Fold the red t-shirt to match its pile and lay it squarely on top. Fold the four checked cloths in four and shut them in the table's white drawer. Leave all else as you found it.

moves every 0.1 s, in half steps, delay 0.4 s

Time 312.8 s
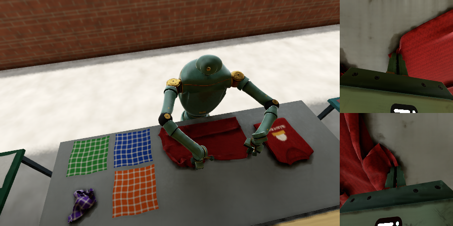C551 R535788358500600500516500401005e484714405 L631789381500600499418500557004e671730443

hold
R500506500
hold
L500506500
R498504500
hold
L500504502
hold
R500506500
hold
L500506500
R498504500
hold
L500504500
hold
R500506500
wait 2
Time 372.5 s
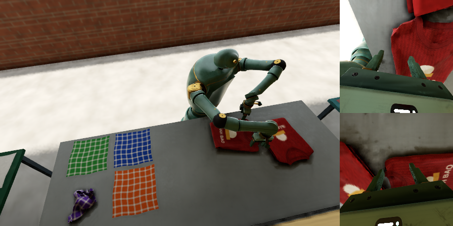C551 R639765383500600500401500489069e568706396 L632768449500600500486500401070e681683494

R500498500500496500500
R500498502 L500498502
hold
hold
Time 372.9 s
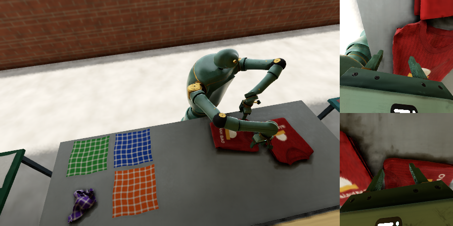C551 R638765383500600500403500477069e568706396 L632768450500600500494500400070e680682494

R500500502500494498500 L502500500
R502500504502486498500 L504500498498500500500
R503502506502476498500 L506500499
R505502509502468498500 L506502499496500500500
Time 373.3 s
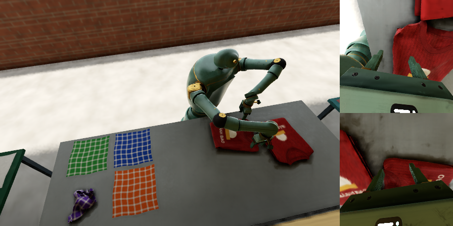C551 R638765383500600500403500477069e568706396 L632768450500600500494500400070e680682494

R503502510504466498500 L508502497496500500500
R503502508504466498503 L508502497496500500500
R503504508502466498500 L508502497496500500500
R505504509502464496500 L508502497496500502500
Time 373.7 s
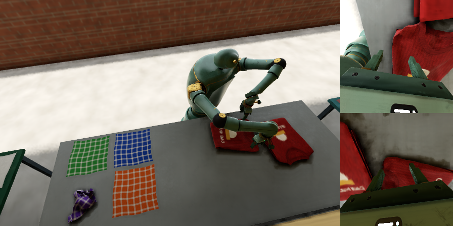C551 R639765384501600501408502461069e568706396 L633769450500600498494498400070e681682495

R505502509504464496500 L508502499496500502500
R503502508504466498500 L506502499496500500500
R503504508504466498500 L506502499496500500500
R503504508502466496500 L506502497496500500500
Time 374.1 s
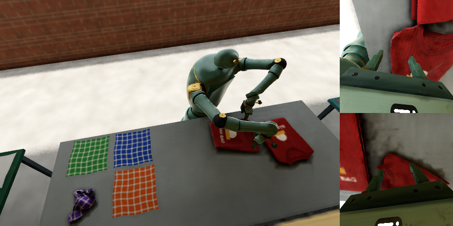C551 R640766386502600504421504439072e568706396 L635769449500600496494496400070e683683496

R503504506502466496500 L506504497496500500500
R501502506502466498503 L506504499496500500500
R501504506504466498500 L506502499496500502500
R503504506504466498500 L504502498496500502500
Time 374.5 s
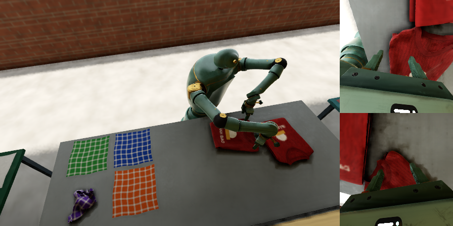C551 R641767387503600507438508422072e569707396 L637770448500600493494493400070e684683497

R503504506504466498500 L502504498496500500500
R502504504502464496500 L502504498496500500500
R500506504502466496500 L502504500496500500500
R502508504504468498500 L502504500496500500500
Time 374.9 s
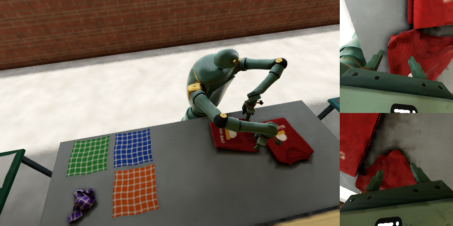C551 R642768388502599511463511408075e570707397 L638771447499599489494489401070e686684499

R505520507504472498500 L500516500
R507536507502478498500 L500528500498500502500
R507544507500488498500 L500536500
R504542504 L500534502
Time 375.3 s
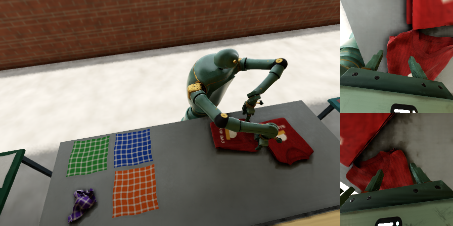C551 R642769389502599513484513402075e571708397 L638772447500599487494487401070e686685499

R502526502 L500522502
hold
hold
hold
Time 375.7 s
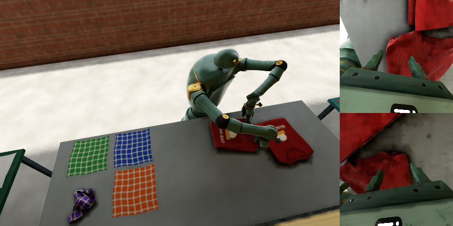C551 R643778390501599514494514401075e573713398 L639779447499599486494486401070e687689497

hold
R498504500 L498504502
R498512498 L498512502
R500522496 L498522502
R500526496500498502500 L500528502500500498500
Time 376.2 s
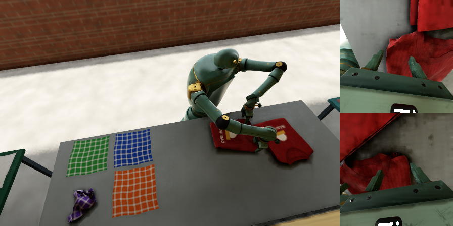C551 R643779390501599514494514401075e573714398 L639780447499599486494486401070e687690497

R500524498 L500526502
R498516498 L498518502
R498508500 L498508502498500500500
hold
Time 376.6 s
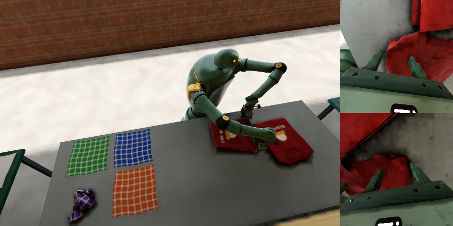C551 R643784389500599514494514401075e574716398 L639785447500599487494487401070e687693495

hold
hold
R500500500
R500502500 L500500500
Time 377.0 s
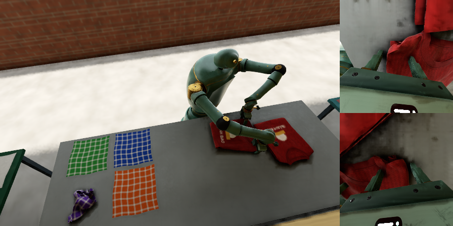C551 R643786389500599514494514401075e575717399 L638786447500599486494486401070e687694494

R500504502 L500502500
R498504502 L500504502
R498504502
R500504502 L500502502
R500504502 L500502500
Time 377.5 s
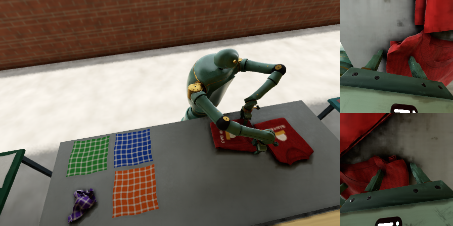C551 R643786389500599514494514401075e575718399 L639787447500599486494486401070e687694494

R500504502 L500502500
L498502500
hold
hold
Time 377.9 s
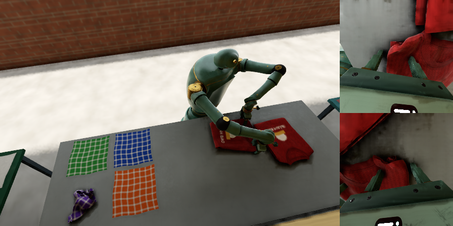C551 R643787389500599514494514401075e575718399 L639787447500599486494486401070e687695494

hold
R500504504 L500500500
R499504506502502498494 L500502498498500502494
R499504508504500498500 L498502496
R499504508506500501494 L498502496496500502494
R499504510506500501500 L499502494496500502500
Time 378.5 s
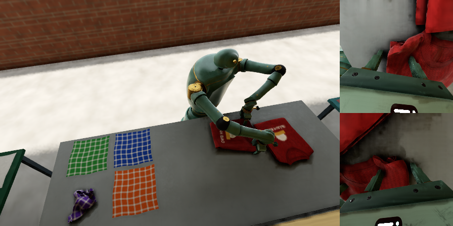C551 R643787389500599514494514401075e575718399 L638788447500599486494486401070e687695494

R499506510506500501490 L500502496496500502495
R499506510506500501490 L501502494494500499500
R499504508508500501495 L499502494492500499494
R501506510510500499500 L499502492492500501500
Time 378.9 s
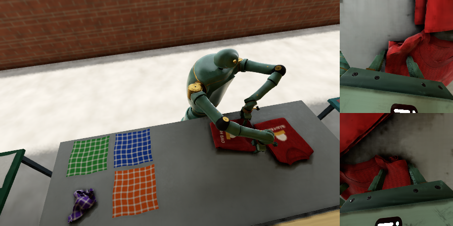C551 R643787390501599516494516401063e575719399 L638788446499599483494483402059e688696495

R501506510510500499493 L499502494492500501490
R501506512510498499500 L499504492490500501490e511518507
R501506510512498499493 L499502494490500501497e524538517
R501506512514500500500 L497504494e534572522
